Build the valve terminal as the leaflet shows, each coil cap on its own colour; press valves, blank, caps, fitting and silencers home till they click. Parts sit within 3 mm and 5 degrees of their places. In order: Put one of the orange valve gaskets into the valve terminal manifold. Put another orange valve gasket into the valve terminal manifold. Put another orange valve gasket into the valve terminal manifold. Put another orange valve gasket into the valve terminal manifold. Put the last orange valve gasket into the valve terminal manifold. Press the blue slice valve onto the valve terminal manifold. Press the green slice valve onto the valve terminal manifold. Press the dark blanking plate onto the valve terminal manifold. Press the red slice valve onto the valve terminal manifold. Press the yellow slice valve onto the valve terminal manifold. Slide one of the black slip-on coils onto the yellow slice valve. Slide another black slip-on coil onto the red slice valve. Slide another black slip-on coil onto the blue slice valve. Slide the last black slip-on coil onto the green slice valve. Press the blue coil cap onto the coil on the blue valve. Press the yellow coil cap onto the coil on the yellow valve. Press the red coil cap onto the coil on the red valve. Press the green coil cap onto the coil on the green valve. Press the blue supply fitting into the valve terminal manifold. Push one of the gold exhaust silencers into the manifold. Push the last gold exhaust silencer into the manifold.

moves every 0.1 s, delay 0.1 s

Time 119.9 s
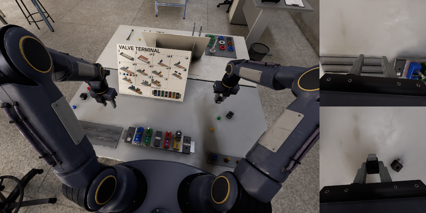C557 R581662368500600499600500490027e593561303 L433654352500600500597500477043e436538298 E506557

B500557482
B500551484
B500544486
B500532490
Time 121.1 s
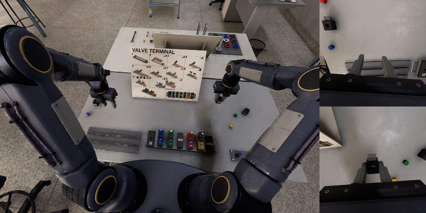C557 R582662368500600499600500490027e593561303 L433654352500600500597500477043e436538298 E506557

R493497491 L491502506
R484493482 L479506514500499500500
R474489471 L466510522500498500500
R466487462 L457513529500497500500
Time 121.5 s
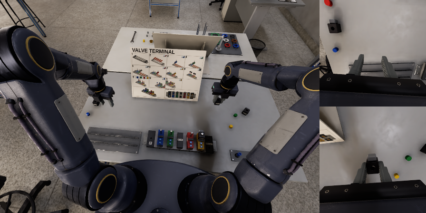C557 R575660361500600500600500490027e591556299 L425656357500600499598500478043e434542303 E506557

R462486457 L452515533500497500500
R461485456 L451516534501497500500
R461485455 L455520531501497500500
R460485454 L462524526501497500500
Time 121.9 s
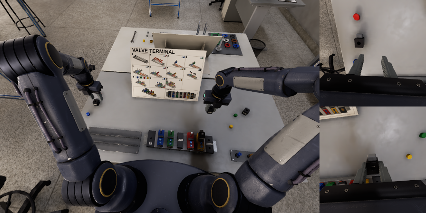C557 R561655345501600500600499490027e587547291 L407663370500600499598500482043e428551313 E506557

R460485454 L477522516
R461487455 L491517505
R464493458 L500509501
R469501464e493495496
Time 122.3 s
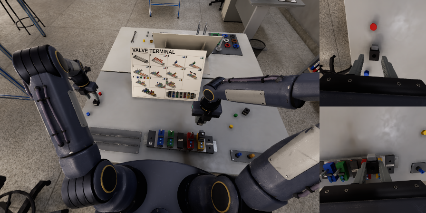C557 R542649323501600500600499490027e580538279 L399672376500600499599500484043e423562322 E506557

R481508478
R492512490
R498508496 L500499499
hold
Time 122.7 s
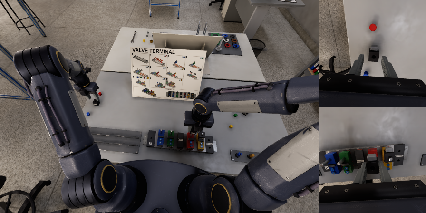C557 R537653317500600499600499490027e579538281 L399672376500600500599500484043e423562322 E506557

hold
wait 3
R501500500
hold
hold
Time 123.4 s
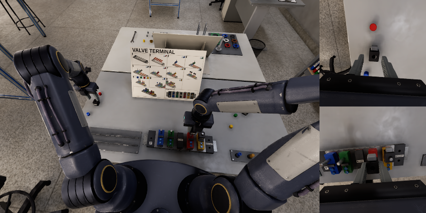C557 R537653317500600499600500490027e579538282 L399672376500600500599500484043e423562322 E506557

hold
R501503498 L502510497500499500500
R502507498 L503520495
R502508498 L503520496500499500500
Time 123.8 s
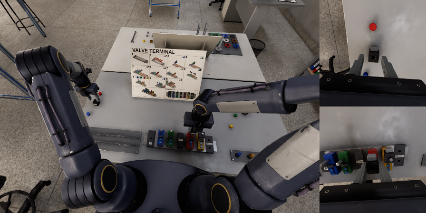C557 R538655317500600499600500490027e578539283 L399677375500600499599500485043e423564323 E506557

R501506499 L501513498
R500504499 L501507498
R500504499 L500502499
hold
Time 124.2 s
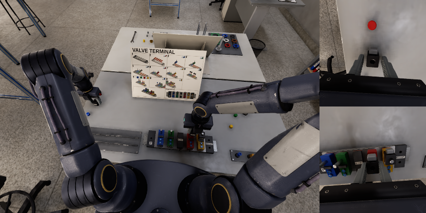C557 R538657317500600499600500490027e578540285 L400681375500600500599500486043e422566324 E506557

hold
hold
R501505499 L501499499500500500460
R501511499 L501499499500500500460
R500514499 L501499499500500500460
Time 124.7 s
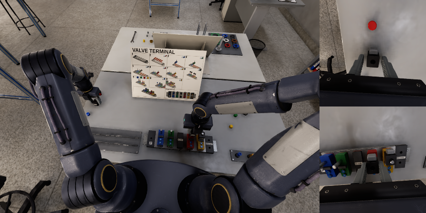C557 R538659317500600499600500490027e577541287 L400680375500600500599500486043e422566324 E506557

R500514499
R501511499 L500499499500500500461
R501509499 L500498499
R500506499 L500491499
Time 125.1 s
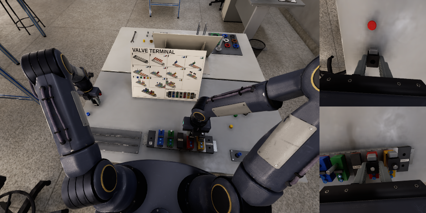C557 R538665317500600499600500490027e576542291 L400680375500600500599500486027e422566324 E506557

R500503499 L501482500
R501501499 L501468500
L501457499
L500453499
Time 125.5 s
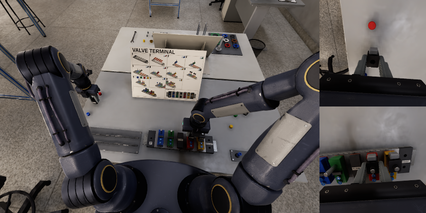C557 R538666317500600500600500490027e575543293 L400671375500600500599500486027e424559320 E506557

L501454499
L501464499
L501476500
L500488500
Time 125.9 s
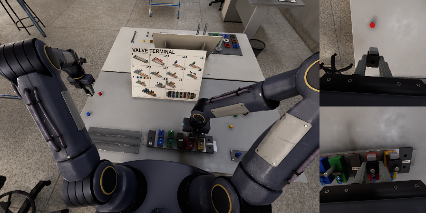C557 R538666317500600500600500490027e575543293 L400655375500600500599500486027e425553314 E506557

L500496499
hold
hold
R501499499
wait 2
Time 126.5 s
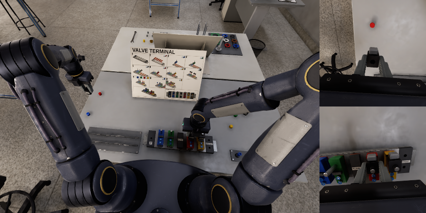C557 R538666317500600499600500490027e575543293 L400652375500600499599500486027e425552313 E506557

hold
R500500499500500500515 L511498493
L523497487
L537496480
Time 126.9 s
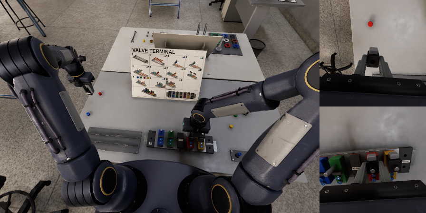C557 R538666317500600499600500490027e575543293 L404652373500600500599500486027e427550311 E506557

L548496473500499500500
L554496469
R501498499 L556495468
R501491499 L556496469500499500500
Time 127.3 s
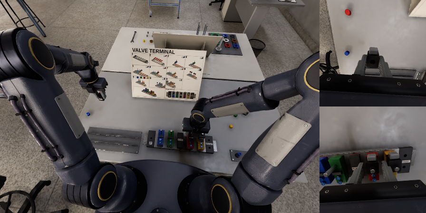C557 R538666317500600499600500490042e575543293 L426650361500600500599500487027e434540301 E506557

R501481500 L556496469
R505466501 L556496468
R512458505500501500500 L556496468499499500500
R531472514500503500500 L554496469
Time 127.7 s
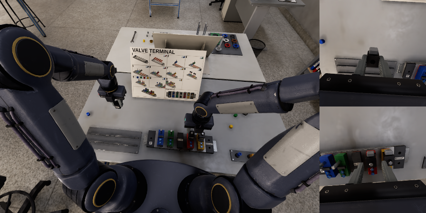C557 R540653318500600500599500490042e579538281 L451649347499600500599501488027e441535293 E506557

R550492523500506500500 L556496469500499499500
R560505527500510500500 L557496469500499499500
R561509527500512500500 L556496469
R560510526500513499500 L554496469499499500500e526496490
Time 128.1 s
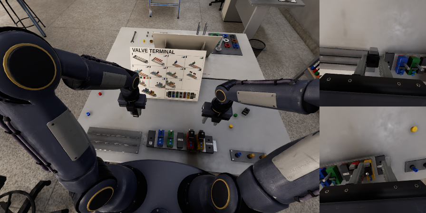C557 R560652328500600499598500479042e584539277 L472648336499600500599501489027e446532289 E506557

R561510526500514499500 L554498469
R559511526500514499500 L550503472
R560511527501514499500 L543509475
R559510527501513499500e520522516 L527513484
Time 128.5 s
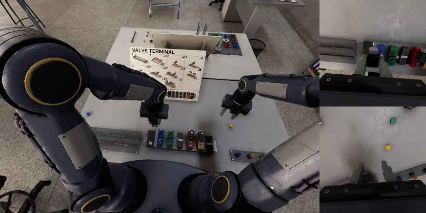C557 R590657342500600499590500457042e593546284 L497649322499600499600501490027e462532285 E506557

R558510527500513499500 L511514493
R557510527500513499500 L502509498
R557510526501512499500
R551515523501509500500
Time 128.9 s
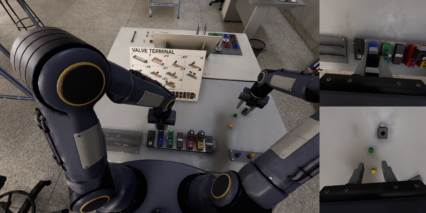C557 R612661352500600499582499442042e599555289 L500654320499600499600501490027e466533287 E506557

R541520518501505500500
R523522510
R506519503500501499500
R499510500
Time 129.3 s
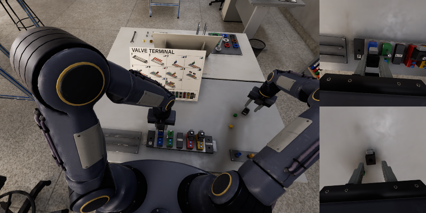C557 R627671359500600499577500437042e605569297 L500653320499600499600500490027e465533286 E506557

hold
hold
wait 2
R498499499 L498500499
R497499499
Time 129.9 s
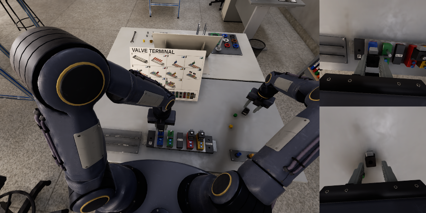C557 R627672359500600499577499436042e605569298 L500654320499600499599500490027e466533287 E506557

L498499500
L498499500
hold
hold
R498509501501498500500 L499503499
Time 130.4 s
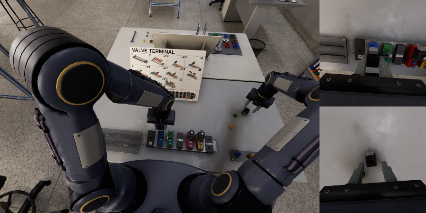C557 R627672359500600499577499436042e605569298 L500654321499600499599500490027e465533287 E506557

R497519502501497500500 L499506499501499500500
R497520501500498500500 L499507499
R499514500 L499506499
R499506499 L499504499
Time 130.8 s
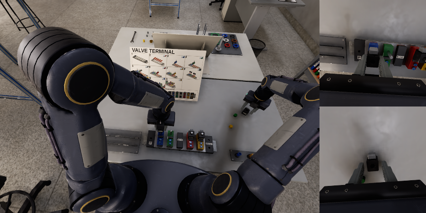C557 R626678360500600500579500439042e606573300 L499656321499600500600501491027e467534288 E506557

L499503499
L499502499
hold
R499499499
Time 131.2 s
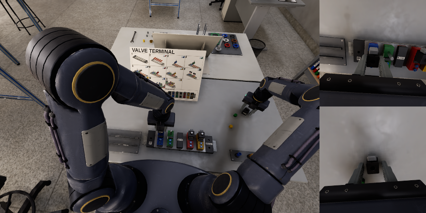C557 R626680360500600500579500439042e606574301 L500658321499600500600501491027e468534289 E506557

hold
R499499499500499500460 L499500499
R499499499500499500460 L499505499
R499499499500500500460 L499510499
R499499499500501500467 L499513499
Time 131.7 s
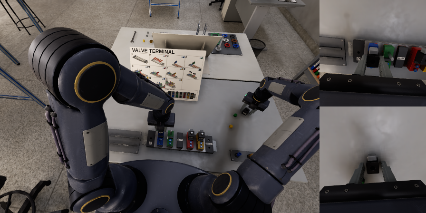C557 R626680360500600500580500439028e606574301 L500659321499600500600501491027e470535290 E506557

L499513499
L499511499
R499497499 L499509499
R499491499 L499506499
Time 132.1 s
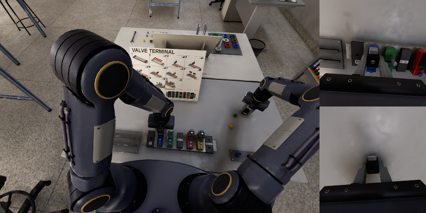C557 R626680360500600500579500439027e606574300 L500665320499600500600501491027e474538293 E506557

R499481500 L499503499
R499468500
R499458499e496481488
R499453499e495481487
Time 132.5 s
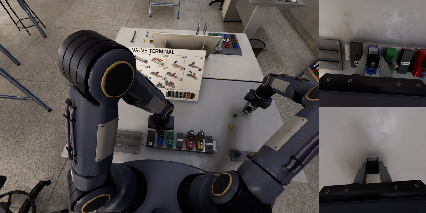C557 R626671360500600500579500439027e605567297 L500666321499600500600501491027e474538294 E506557

R499454499e494482488
R498464500
R499475500
R499488500
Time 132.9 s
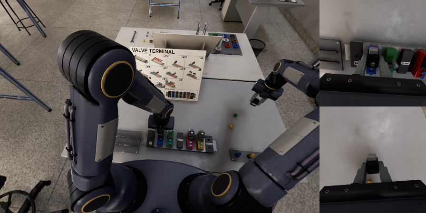C557 R626654360500600500579500439027e603561293 L500666321499600500600501491027e474538294 E506557

R499496499
hold
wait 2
L499499499
hold
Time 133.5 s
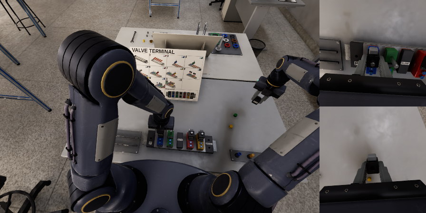C557 R626652360500600499579500439027e602560292 L500666320499600500600501491027e474538294 E506557

hold
hold
L499500499500500500515
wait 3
R498499499 L499498500
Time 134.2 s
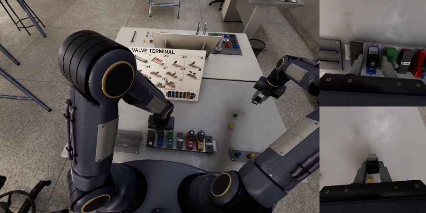C557 R626652360500600499579500439027e602560292 L500666320499600500600501491042e474538294 E506557

R489498496 L499492500
R477497492500499499500 L498483499500500499500
R461496486500497499500 L494469500
R446495481500495500500 L487457503500500500489
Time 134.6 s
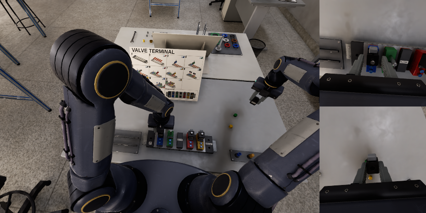C557 R621652358500600499579499439027e600558291 L499663321500600500600500491042e471537292 E506557

R438495479500493500500 L469467510
R437496479500491500500 L448489516
R437496479500490501500 L438505520
R438496478500489501500 L437510520
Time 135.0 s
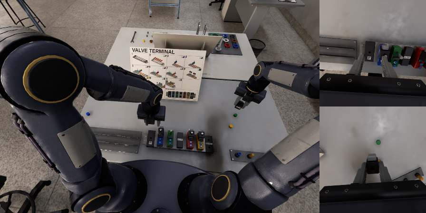C557 R596650350501600500585499448027e593548285 L486650325500600500600500491038e455532286 E506557

R437496478500489501500 L436511520
R436495478499489500500e487491496 L435511519
R437496478499490500500 L436510520
R438496478500490501500 L437510520
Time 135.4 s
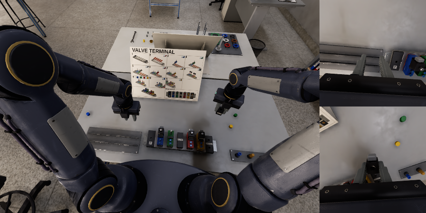C557 R569649340501600500593499463027e586542281 L459655334500600499600500491031e443533290 E506557

R437496478500489501500 L436511520
R438496478500489500500 L437511520
R437497478500489500500 L436511520
R436497478500490501500 L436511520
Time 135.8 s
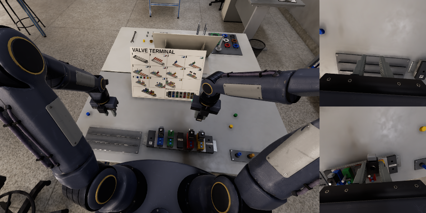C557 R539647330501600500598499480027e576539285 L428661344500600499600500491031e430540299 E506557

R441501480499493501500 L438510520
R446507481499496501500 L437511520
R464513487500498501500e479507522 L444515518
R483516493e487508517 L451520515
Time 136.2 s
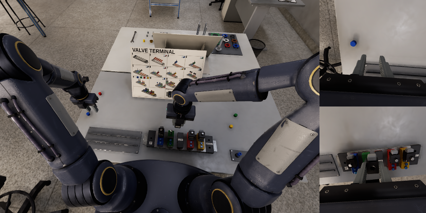C557 R515649321501600499599499489027e565540293 L401666353500600499600500491031e420549307 E506557

R496511497 L470521510
R500504499 L490520503
L501511500501501501500
L502503499
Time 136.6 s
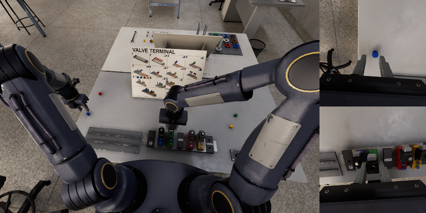C557 R512653320500600499599500489027e564541295 L390674356500600499600500491031e415556311 E506557

R501499499
hold
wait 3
R503500499 L502498499
hold
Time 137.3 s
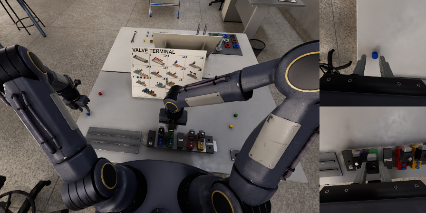C557 R512653320500600499599500489027e564542295 L390675356500600500600500490031e415556312 E506557

hold
L501499499
hold
R501499498 L501501498
R501500496500499500500 L503510497
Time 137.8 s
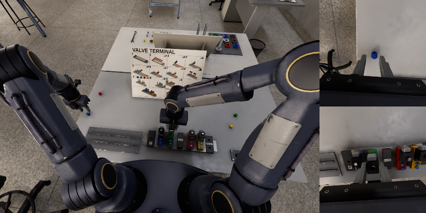C557 R513654320500600499599500489027e564541295 L391675356500600500600500490031e415556312 E506557

R501501495 L505518496
R501503496500499500500 L503517497
R501504498 L501511498
R501505499 L501505499
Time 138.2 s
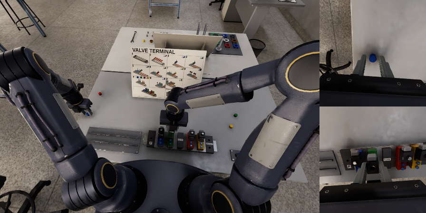C557 R513655319500600499600500491027e564542295 L392682355500600500600500490031e414560315 E506557

R501505499
R501504499
R501503499
hold
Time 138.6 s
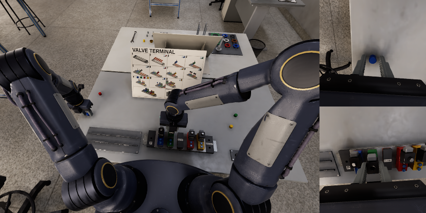C557 R513657319500600499600500491027e563542297 L392683355500600500600500490031e414560315 E506557

R501500499
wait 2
R501505499 L501499499500500500468
R501511498
R501514499
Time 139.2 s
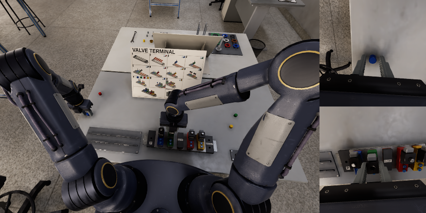C557 R513659319500600499600500491027e562543299 L392683355500600500600500490031e414560315 E506557

R501514499
R501511499
R501508499 L501498499
R501506499 L501491499
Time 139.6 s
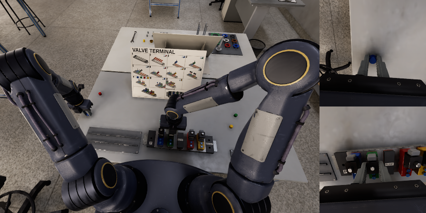C557 R513665319500600499600500491027e559546302 L392683355500600500600500490017e414560315 E506557

R501503499 L501481499
R501501499 L500468499
L500459499
L501454499
